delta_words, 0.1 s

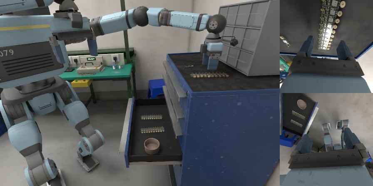R -199 90 453, 0 100 0, -72 0 -69, 94. L 320 214 672, 0 100 0, -9 0 -100, 70. Camera 719, -3 46 89, 100 6 0

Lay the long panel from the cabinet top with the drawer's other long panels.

R right 0 L right 2 down 4
